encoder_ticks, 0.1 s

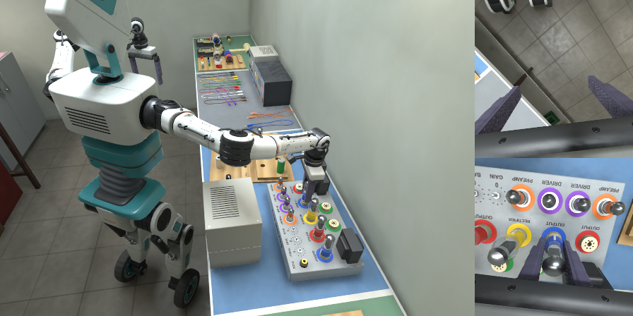R joints 74 116 -92 82 99 -75 28, 158 -715 106, 0 0 -100, 90 44 0, 31. L joints 113 36 -98 92 -71 95 -125, 479 177 283, 0 0 -100, 0 100 0, 128. Torso joints 363. Base. Camera -626 -763 916, 71 29 -64, 38 -93 -1
2890,3372,1001,2978,3180,1196,2368,31,3337,2462,928,3090,1238,3130,622,128,363,0,0,2048

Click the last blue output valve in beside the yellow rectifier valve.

2891,3368,992,2975,3182,1204,2367,22,3337,2461,928,3089,1238,3130,622,128,363,0,0,2048
